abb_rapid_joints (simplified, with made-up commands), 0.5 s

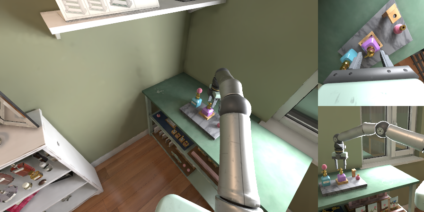R joints -11 66 -7 43 6 71 70, 746 109 152, 0 0 -100, -90 -44 0, 54. Torso joints 541. Base. Camera 6 182 794, 64 27 -72, 39 -92 0
MoveAbsJ [-11.2,65.5,-6.7,43.4,6.5,71.4,70.4], v10, fine, tool0;
g_MoveTo 53.8;
Set_torso [541.3];
Set_base [0.0,0.0,0.0];

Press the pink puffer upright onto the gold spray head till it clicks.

MoveAbsJ [-11.5,59.2,-4.9,49.9,2.3,70.3,54.3], v100, fine, tool0;
